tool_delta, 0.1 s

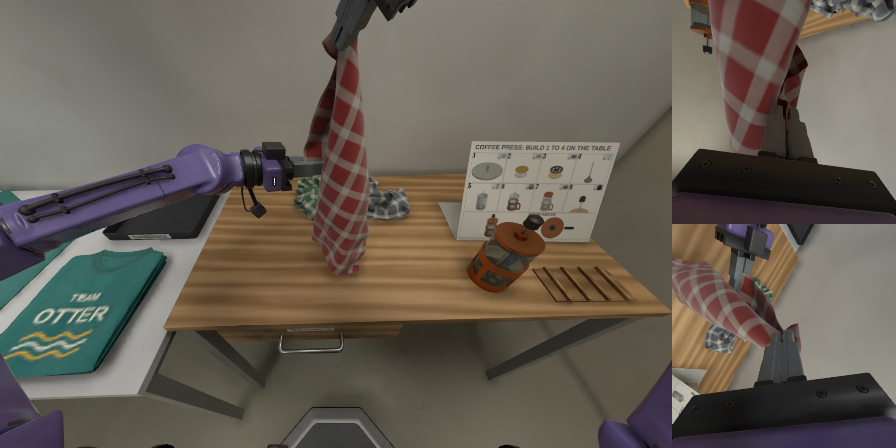R 12 31 388, -37 71 60, -64 -66 39, 2. L -37 251 426, 87 21 44, -45 0 89, 6. Base. Head 0 45. Camera 1404, 0 71 71, 100 0 0

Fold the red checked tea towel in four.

R500500501500500500499 L491502474499500500494 B500500500 E501500
